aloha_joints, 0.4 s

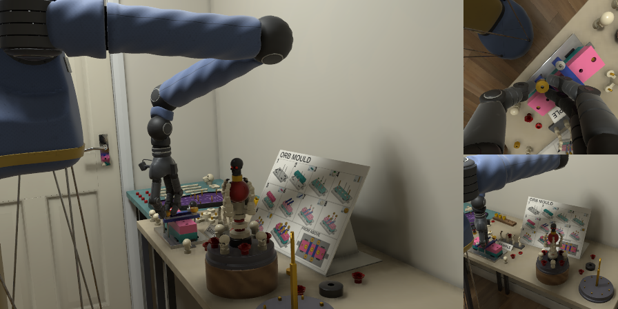R joints 87 9 -116 129 -70 -19 166, 419 53 103, 1 2 -100, 76 65 2, 18, tips 0 -21 176, 15 20 178, -15 19 178. Torso joints 838. Base. Camera 53 -1442 505, 37 92 -15, 92 -38 -5
[1.524, 0.164, -2.016, 2.254, -1.226, -0.340, 2.902, 0.12, 0.000, -0.021, 0.176, 0.015, 0.020, 0.178, -0.015, 0.019, 0.178, 0.838, 0.000, 0.000, 0.000]

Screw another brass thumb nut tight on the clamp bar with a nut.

[1.526, 0.166, -2.017, 2.253, -1.221, -0.338, 2.841, 0.16, 0.000, -0.024, 0.176, 0.015, 0.023, 0.178, -0.015, 0.023, 0.178, 0.838, 0.000, 0.000, 0.000]
